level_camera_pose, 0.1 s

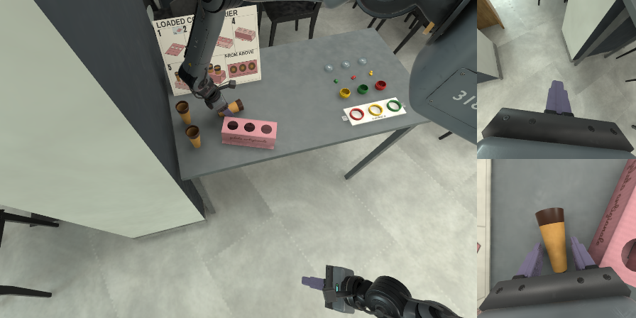R -58 804 617, 37 91 17, 42 0 -91, 54. L 189 726 -41, -56 82 11, 19 0 98, 0. Base. Camera 833, -1 91 42, 100 1 0
R486701404537591517542500409054 L547681240444582511519500598000 B500500500

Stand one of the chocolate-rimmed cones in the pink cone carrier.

R486703405537591517542500409054
